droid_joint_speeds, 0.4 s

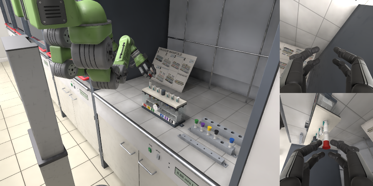R joints -46 38 23 53 67 156 106, 562 72 243, 37 -55 -75, 84 55 1, 20, tips 18 -18 147, 18 18 147, -18 12 144, -18 -12 145. L joints 30 -5 64 77 122 145 33, 510 445 269, 37 21 -91, -50 87 0, 36, tips 19 26 147, 18 -26 147, -18 -26 147, -18 26 147. Torso joints 838. Base. Camera -160 -802 695, 52 72 -46, 81 -59 -1

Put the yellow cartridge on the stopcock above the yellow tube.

[0.00, 0.00, 0.02, -0.01, -0.02, 0.02, -0.02, 0.79, 0.000, -0.003, 0.000, 0.000, 0.000, 0.000, 0.000, 0.011, 0.002, 0.000, -0.009, 0.003, 0.00, 0.00, 0.00, 0.00, 0.00, 0.00, 0.00, 0.71, 0.000, 0.000, 0.000, 0.000, 0.000, 0.000, 0.000, 0.000, 0.000, 0.000, 0.000, 0.000, 0.000, 0.000, 0.000, 0.000]
